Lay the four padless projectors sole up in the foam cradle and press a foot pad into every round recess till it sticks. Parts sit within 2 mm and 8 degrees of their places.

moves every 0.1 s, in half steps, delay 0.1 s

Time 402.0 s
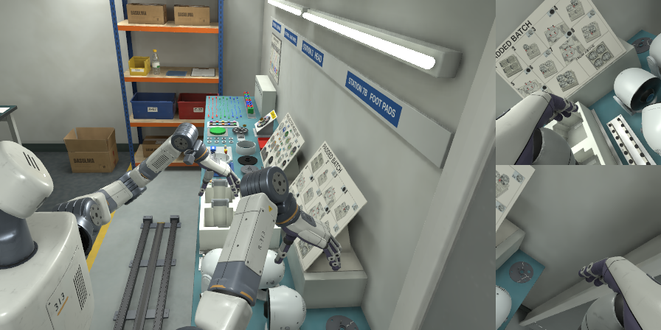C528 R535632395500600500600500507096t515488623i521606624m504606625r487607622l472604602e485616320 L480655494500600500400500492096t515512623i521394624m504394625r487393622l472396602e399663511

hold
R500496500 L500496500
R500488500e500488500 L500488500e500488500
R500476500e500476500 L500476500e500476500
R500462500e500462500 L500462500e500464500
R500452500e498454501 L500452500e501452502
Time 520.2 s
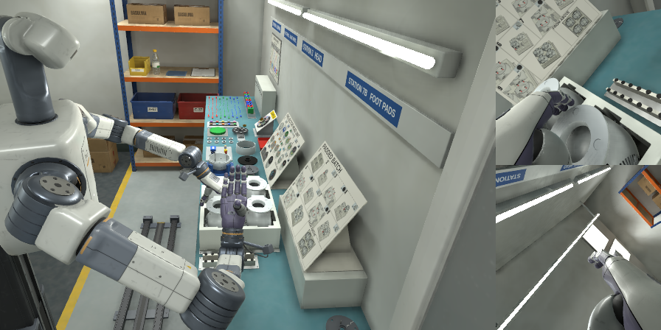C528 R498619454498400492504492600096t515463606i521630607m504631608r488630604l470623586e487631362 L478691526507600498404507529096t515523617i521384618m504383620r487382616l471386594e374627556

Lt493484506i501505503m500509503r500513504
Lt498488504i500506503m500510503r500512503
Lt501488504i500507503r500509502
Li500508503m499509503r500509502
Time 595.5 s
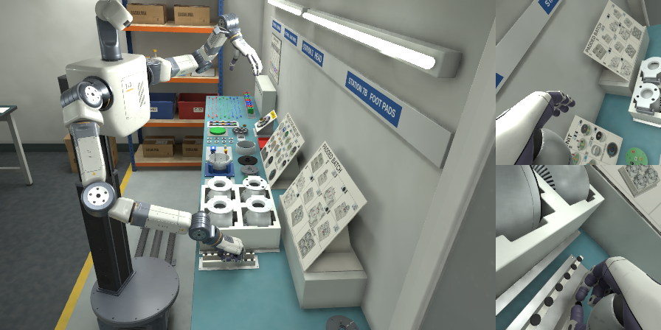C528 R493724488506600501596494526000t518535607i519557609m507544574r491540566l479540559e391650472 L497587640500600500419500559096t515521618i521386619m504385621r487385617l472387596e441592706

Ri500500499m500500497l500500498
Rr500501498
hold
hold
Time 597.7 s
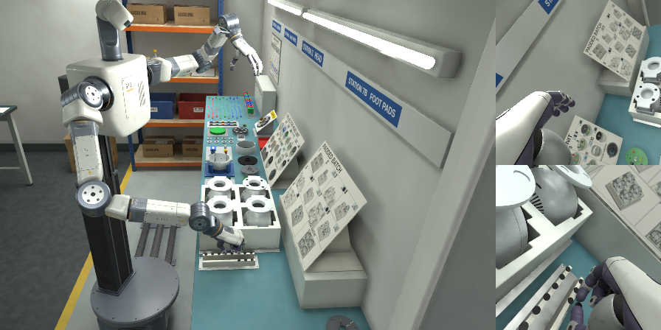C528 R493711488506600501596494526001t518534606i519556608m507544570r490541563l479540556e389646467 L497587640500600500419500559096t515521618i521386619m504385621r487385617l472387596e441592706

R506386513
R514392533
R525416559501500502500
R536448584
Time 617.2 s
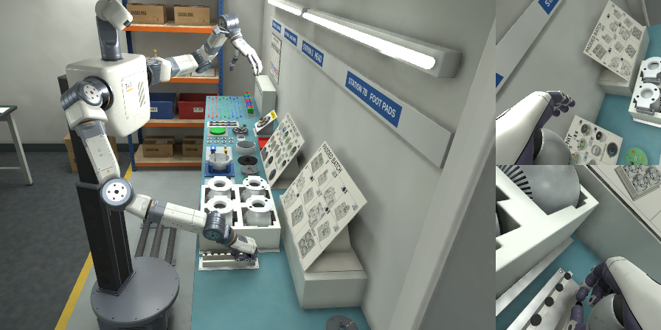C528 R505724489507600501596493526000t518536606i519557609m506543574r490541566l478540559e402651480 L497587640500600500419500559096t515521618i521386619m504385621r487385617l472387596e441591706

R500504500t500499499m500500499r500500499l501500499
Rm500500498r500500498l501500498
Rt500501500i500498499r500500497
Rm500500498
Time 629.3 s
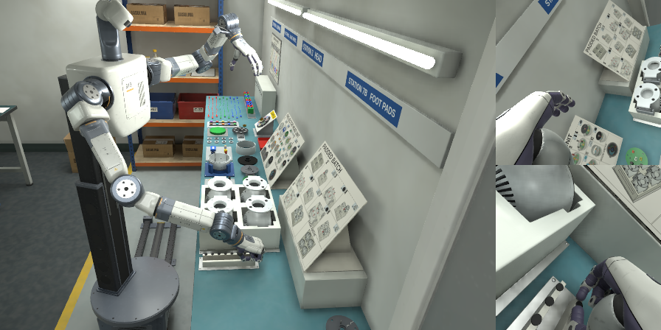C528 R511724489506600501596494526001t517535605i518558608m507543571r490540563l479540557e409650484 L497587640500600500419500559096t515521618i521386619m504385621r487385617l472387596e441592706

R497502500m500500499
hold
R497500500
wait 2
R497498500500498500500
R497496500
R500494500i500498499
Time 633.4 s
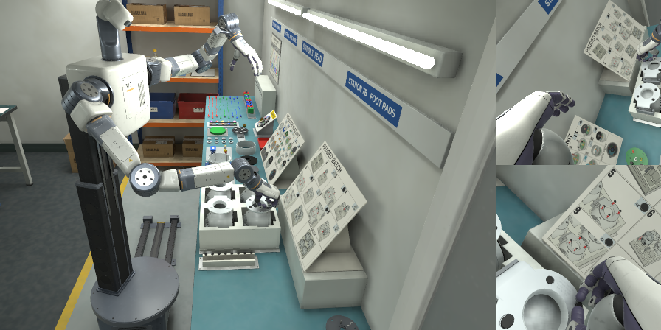C528 R525690524505600501597495526000t517534606i518556608m507543570r490540563l479540557e421643491 L497587640500600500419500559096t515521618i521386619m504385621r487385617l472387596e441591706

Rt501500500m500500502r500500502l500500502
Rm500500503
Rm500500503r500500502
R500498500l500500501
R500494500t500500501
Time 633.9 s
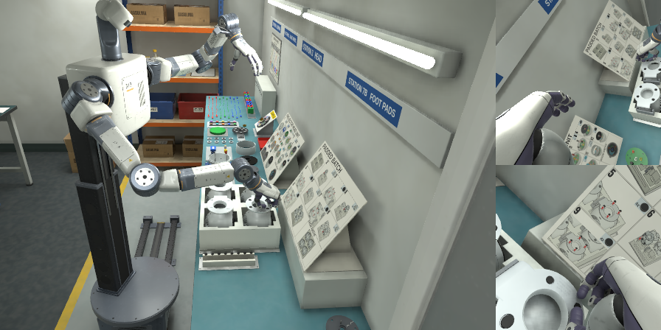C528 R525690524505600501597495526004t518533606i519561608m507543573r490540565l478540558e421643491 L497587640500600500419500559096t515521618i521386619m504385621r487385617l472387596e441591706

R496488498500500503500
R489484496498500510500e508484488
R484484493496500514500
R484486493496498514500
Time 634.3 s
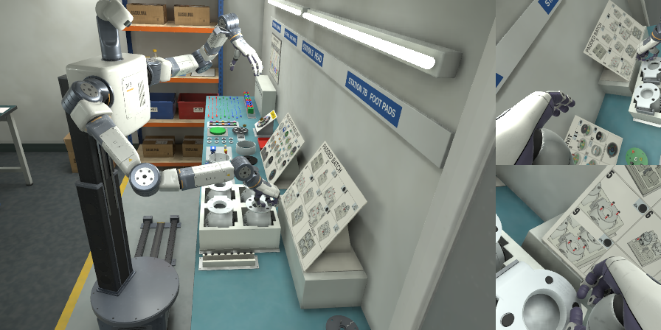C528 R524688524502600501597497526004t518533607i519561608m507543574r490540566l478540559e422642490 L497587640500600500419500559096t515521618i521386619m504385621r487385617l472387596e441591706

R486492496499498511500
hold
R497500500500500503500
hold
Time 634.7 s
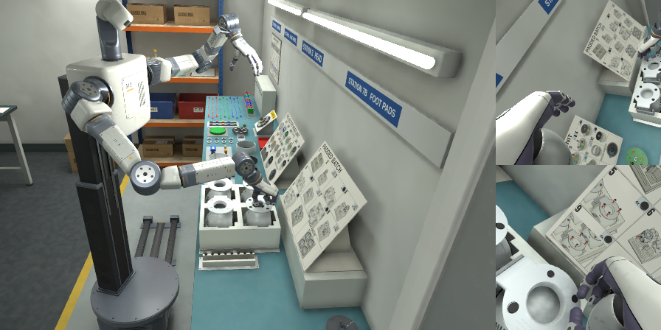C528 R521686523495600499596505526004t518533607i519561608m507543574r490540566l478540559e423640489 L497587640500600500419500559096t515521618i521386619m504385621r487385617l472387596e441591706

hold
R503514500
R503526500499502498500
R500528500
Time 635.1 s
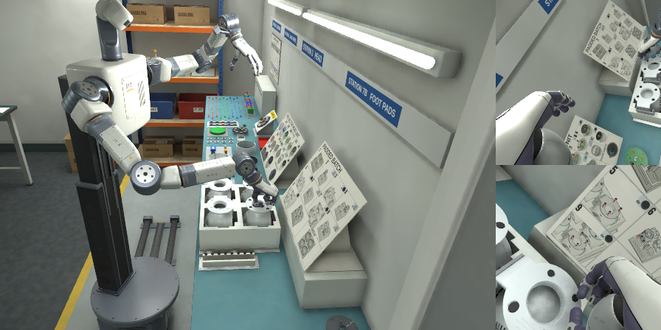C528 R521687523495600499596505526004t518533607i519561608m507543574r490540566l478540559e423640489 L497587640500600500419500559096t515521618i521386619m504385621r487385617l472387596e441591706

R500520500
hold
hold
Ri499501501
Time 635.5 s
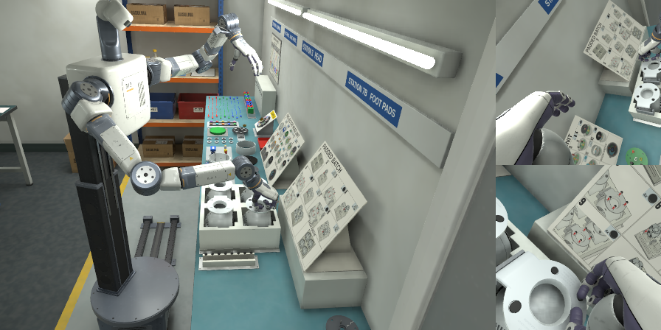C528 R522691523496600499597504526004t518533607i519560607m507543574r490540566l478540559e423641490 L497587640500600500419500559096t515521618i521386619m504385621r487385617l472387596e441591706

R500506500
hold
Ri499502502
R497492500
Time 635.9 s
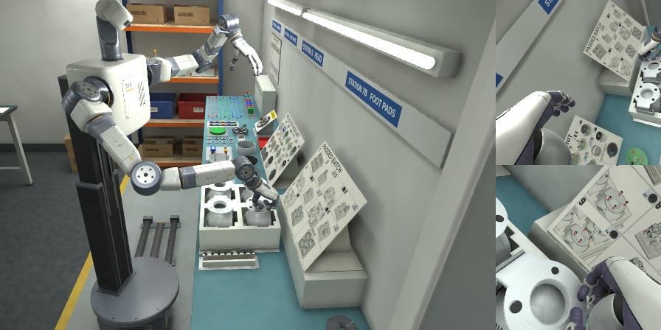C528 R522691523496600499597504525004t518533607i518560607m507543574r490540566l478540559e423641490 L497587640500600500419500559096t515521618i521386619m504385621r487385617l472387596e441591706

R496468498
R477456488
R443462469500498497500i500499499
R408480451502500496500
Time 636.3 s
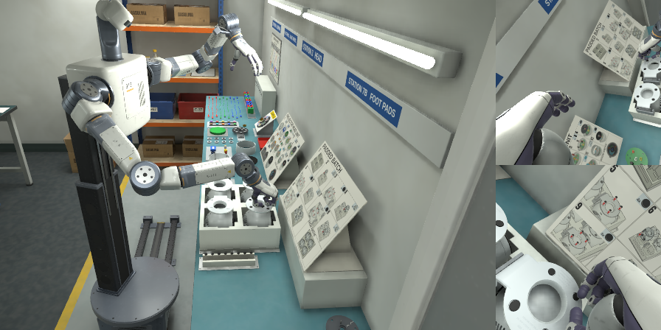C528 R521686522496600499597505526004t518533607i518562609m507543574r490540566l478540559e422640488 L497587640500600500419500559096t515521618i521386619m504385621r487385617l472387596e441592706

R393492443503500495500
R388496442503500495500
R388498442503498495500
R390498445502498496500
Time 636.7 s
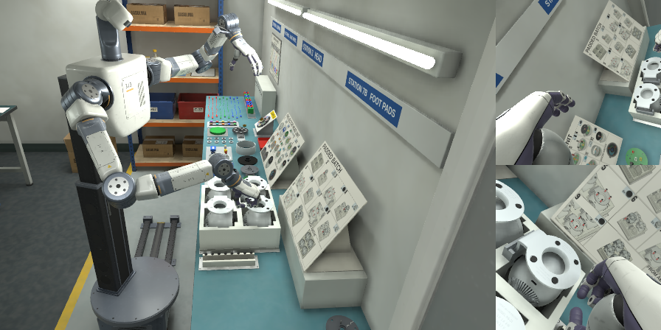C528 R502683512500600499597501526004t518533607i518561608m507543574r490540566l478540559e404644473 L497587640500600499419500559096t515521618i521386619m504385621r487385617l472387596e441591706

R391500442502500496500
R392508444503500495500
R395526444503500495500
R415554456502500496500
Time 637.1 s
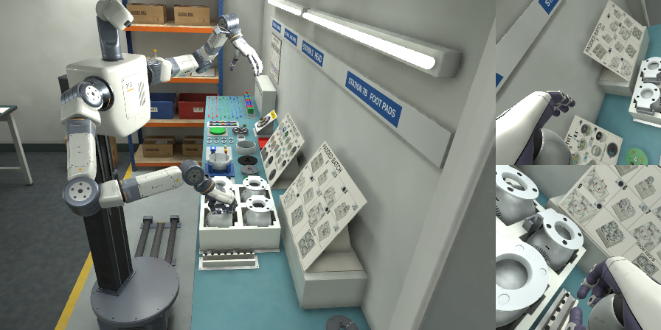C528 R481683502503600501597496526004t518533607i518561608m507543574r490540566l478540559e381641460 L497587640500600499419500559096t515521618i521386619m504385621r487385617l472387596e441592706

R445588470
R473612486
R491622495500500500500
R498612501
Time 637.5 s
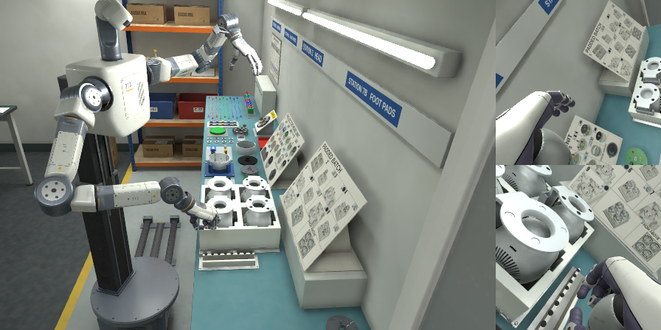C528 R469698495505600502596494526004t518533607i518561608m507543574r490540566l478540559e368639457 L497587640500600500419500559096t515521618i521386619m504385621r487385617l472387596e441591706

R500596500
R500566500
hold
R500508500
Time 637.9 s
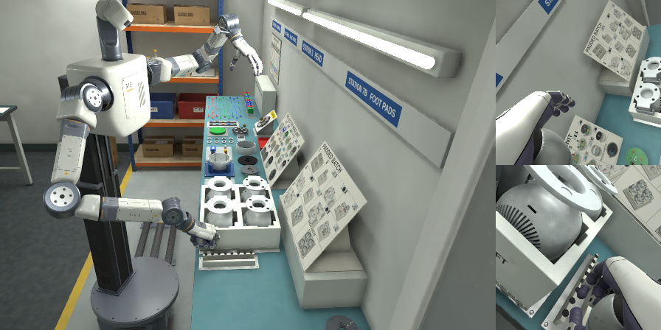C528 R469715495505600502596494526004t518533607i518561608m507543574r490540566l478540559e368646463 L497587640500600500419500559096t515521618i521386619m504385621r487385617l472387596e441591706

hold
hold
R500518500
R497534500
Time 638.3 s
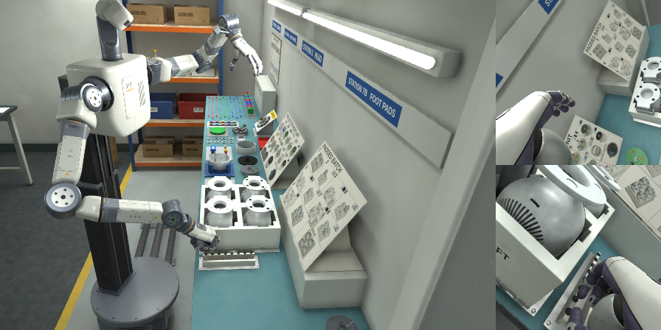C528 R469717495506600502596494526004t518533607i518561608m507543574r490540566l478540559e368647463 L497587640500600500419500559096t515521618i521386619m504385621r487385617l472387596e441591706

R497540500
R500530500
R501516502
R500506500
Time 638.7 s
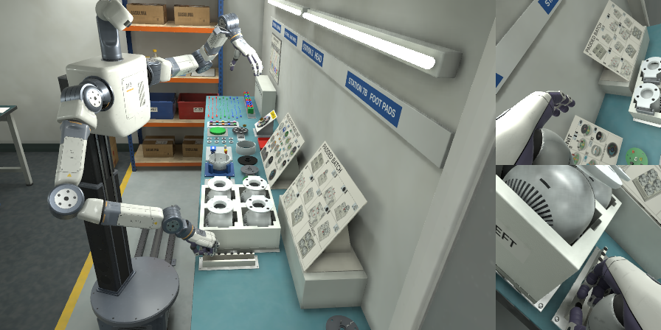C528 R469724495506600502596494526004t518533606i518561608m507543574r490540566l478540559e369649465 L497587640500600500419500559096t515521618i521386619m504385621r487385617l472387596e441591706

hold
R500504500500498500500
Rt500500501
hold
hold
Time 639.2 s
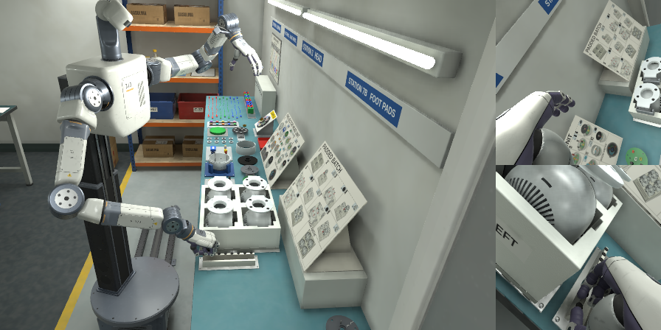C528 R469724495506600502596494527003t518533606i518561608m507543574r490540566l478540559e369649465 L497587640500600500419500559096t515521618i521386619m504385621r487385617l472387596e441591706

Rt500504501i501495500
hold
Rt500504500i501495500
Rt500498500i501495500
Rt500499499i500498498
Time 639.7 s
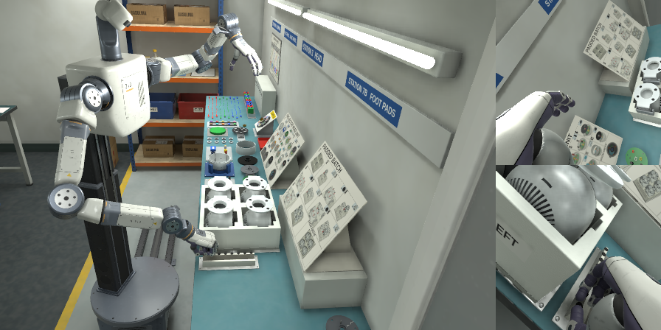C528 R468724495506600502596494527000t518535606i519557609m507543574r490540566l478540559e369649465 L497587640500600500419500559096t515521618i521386619m504385621r487385617l472387596e441591706

Ri500499498m500500499r500500499l501500499
Rm500500498r500500498l501500498
Rt500501501i500499500
Ri500498500m500500498r500501498
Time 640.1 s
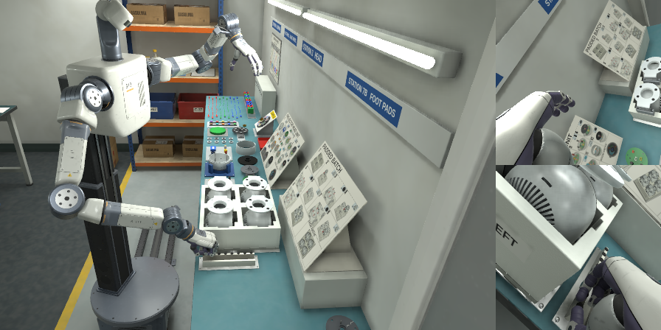C528 R469724495506600502596494527001t518534605i519556607m507543573r490540565l479540558e369649465 L497587640500600500419500559096t515521618i521386619m504385621r487385617l472387596e441592706

hold
hold
hold
hold
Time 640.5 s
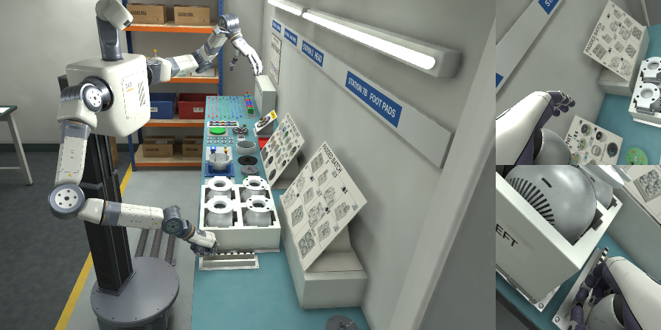C528 R469724495506600502596494527000t518534606i519556608m507543571r490541563l479540557e369649465 L497587640500600500419500559096t515521618i521386619m504385621r487385617l472387596e441591706

R499502498
hold
R499500498
hold
hold
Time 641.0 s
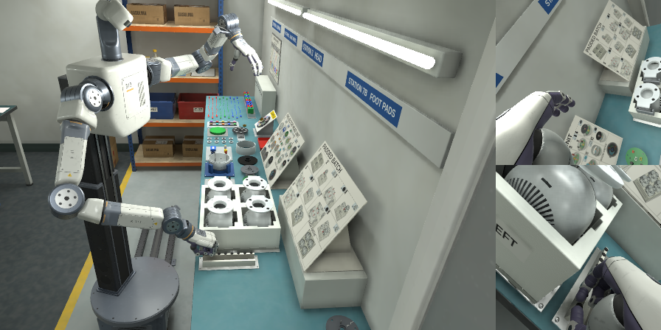C528 R469724495506600502596494527000t518535606i518556608m507543571r490541563l479540557e369649465 L497587640500600500419500559096t515521618i521386619m504385621r487385617l472387596e441591706

R500498500
R500496500
R500494500t500502499i500498499m500500499l500500499
R500492500
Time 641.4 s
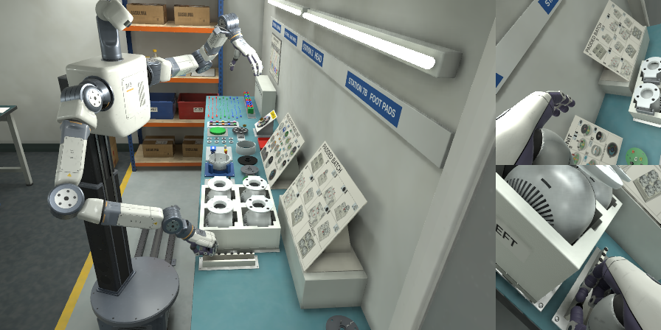C528 R469724495506600502596494527000t518534607i519556608m507543571r490541563l479540557e369649465 L497587640500600500419500559096t515521618i521386619m504385621r487385617l472387596e441591706

R500478500
R500458500
R502430499
R502406499
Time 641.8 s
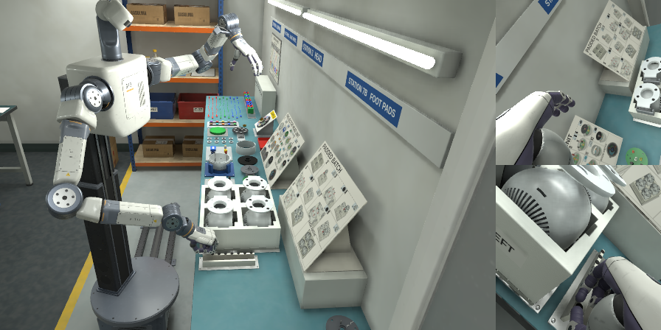C528 R469720495506600502596494527000t518534607i519556608m507543570r490541563l479540556e368647464 L497587640500600500419500559096t515521618i521386619m504385621r487385617l472387596e441591706

R501388502e495454463
R500380503e498450463
R500384516e503460472
R501394538e513478487
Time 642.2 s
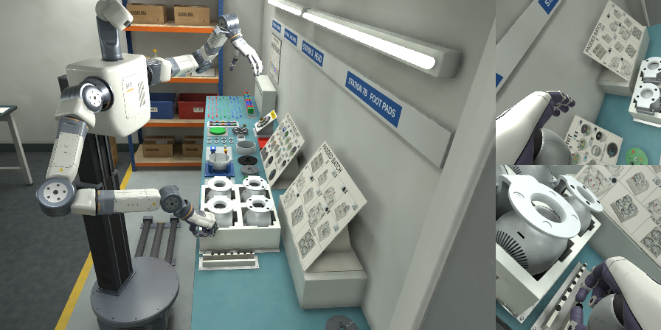C528 R469700495506600501596494527000t518534607i519556608m507543570r490541563l479540556e367639457 L497587640500600500419500559096t515521618i521386619m504385621r487385617l472387596e441592706

R500418570e525506505
R500452598e537534526
R500480617
R501494624500500503500
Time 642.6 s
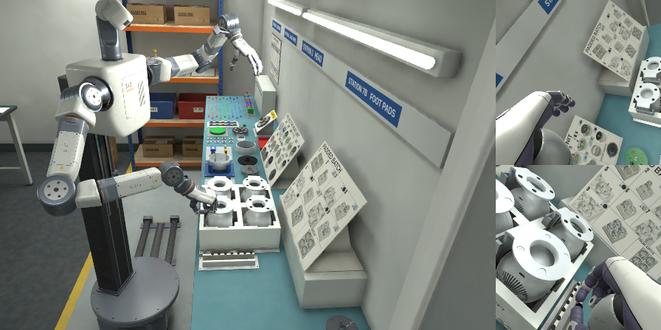C528 R468684504506600502596494527000t518534607i519556608m507543570r490541563l479540556e371639457 L497587640500600500419500559096t515521618i521386619m504385621r487385617l472387596e441591706

R501498624
R501500621
R499500622
R499500622
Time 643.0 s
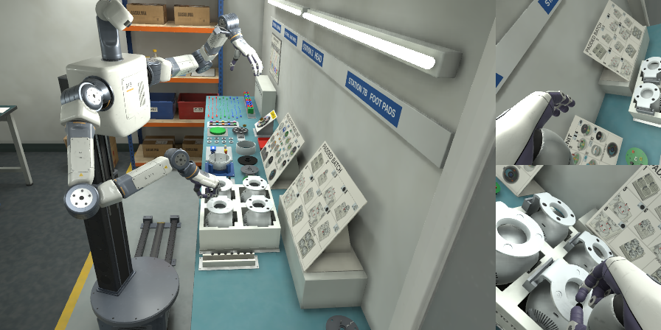C528 R469683530505600501596495527000t518534607i519556608m507543570r490541563l479540556e381651470 L497587640500600500419500559096t515521618i521386619m504385621r487385617l472387596e441591706

R499500622
R500502617498500501500
R501512592
R499528555e515516540
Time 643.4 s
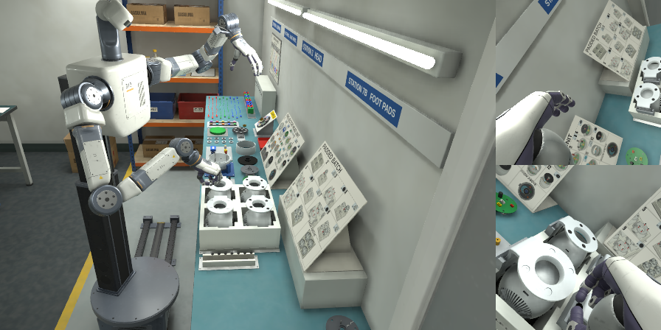C528 R468683550505600501596495527000t518534607i519556608m507543570r490541563l479540556e391660486 L497587640500600500419500559096t515521618i521386619m504385621r487385617l472387596e441591706

R499534521
hold
hold
hold
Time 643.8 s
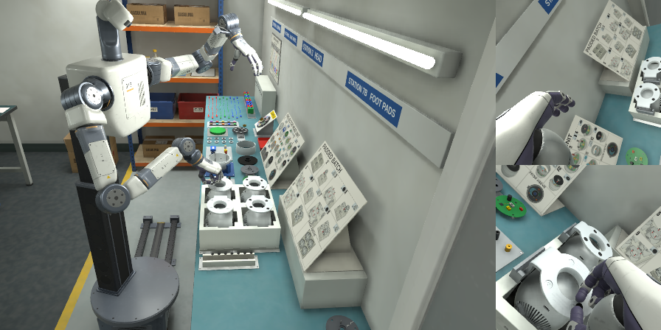C528 R469688560504600500596496527000t518534607i519556608m507543570r490541563l479540556e392663491 L497587640500600500419500559096t515521618i521386619m504385621r487385617l472387596e441591706

R498500501
hold
hold
R500506500501502502500
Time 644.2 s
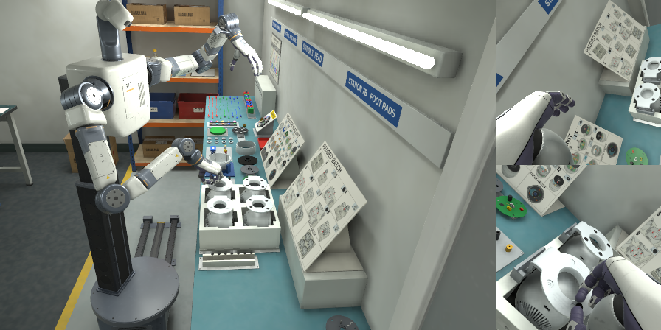C528 R468688561504600501596496527000t518534607i519556608m507543570r490541563l479540556e392663491 L497587640500600500419500559096t515521618i521386619m504385621r487385617l472387596e441591706

R500510503
R501512504
R500510503
R500508503
